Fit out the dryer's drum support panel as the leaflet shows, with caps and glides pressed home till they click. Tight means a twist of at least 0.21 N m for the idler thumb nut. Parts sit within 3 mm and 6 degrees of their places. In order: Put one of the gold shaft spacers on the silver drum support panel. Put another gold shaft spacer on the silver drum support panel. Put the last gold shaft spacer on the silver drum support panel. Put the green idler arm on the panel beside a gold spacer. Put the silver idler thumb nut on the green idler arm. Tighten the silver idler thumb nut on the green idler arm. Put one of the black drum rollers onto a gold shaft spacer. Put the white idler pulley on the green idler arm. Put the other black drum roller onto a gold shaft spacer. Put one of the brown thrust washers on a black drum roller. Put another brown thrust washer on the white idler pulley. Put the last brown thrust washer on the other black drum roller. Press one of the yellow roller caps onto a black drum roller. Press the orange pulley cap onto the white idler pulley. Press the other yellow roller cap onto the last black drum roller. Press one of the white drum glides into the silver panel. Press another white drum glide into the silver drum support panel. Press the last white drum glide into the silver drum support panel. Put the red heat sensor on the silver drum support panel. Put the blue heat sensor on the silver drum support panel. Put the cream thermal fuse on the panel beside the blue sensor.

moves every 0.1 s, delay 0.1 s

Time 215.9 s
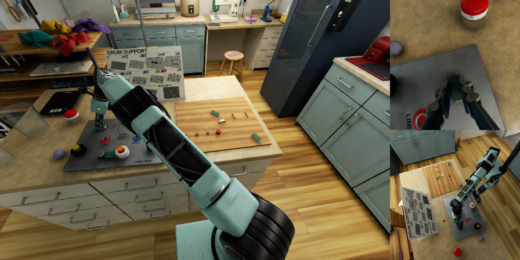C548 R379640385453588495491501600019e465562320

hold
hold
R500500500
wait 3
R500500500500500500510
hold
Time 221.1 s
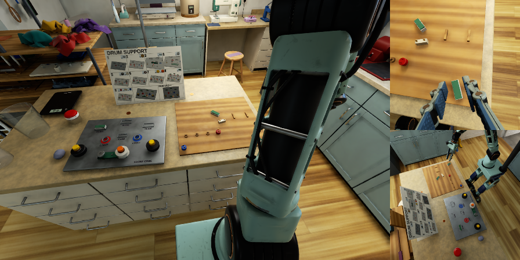C548 R574626370476588541587500550034e535509303

hold
R500504500
R499509499
R498515499
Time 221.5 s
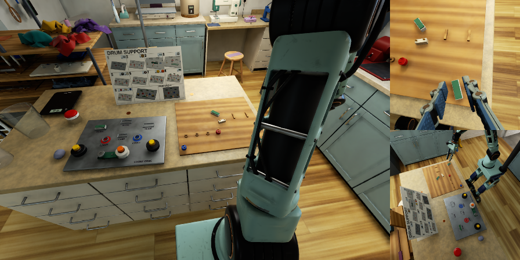C548 R574627370476588541587500550034e535509304

R498520499
R499522499
R499521499
R500518499
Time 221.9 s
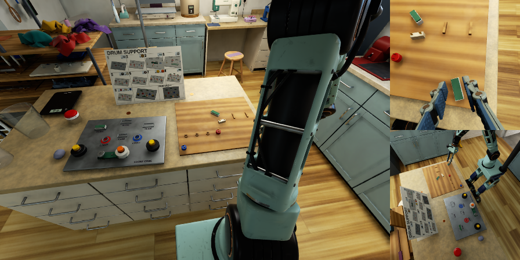C548 R573636370476588541587501550034e536512308

R500514500
R500509500
R500506500e498504506
R500503500
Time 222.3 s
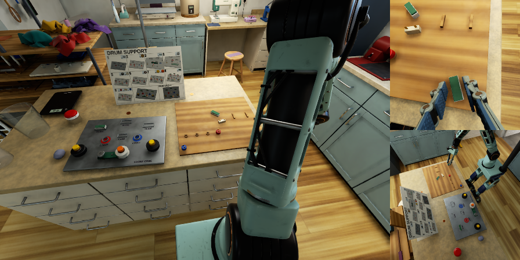C548 R573641369476588541587500550034e538515312

hold
hold
R500500500500500500475
hold
hold
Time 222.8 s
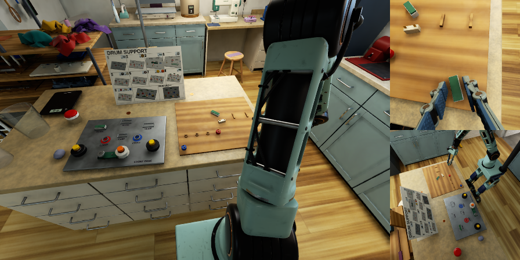C548 R573642369476588541587500550034e538516313

hold
hold
hold
hold
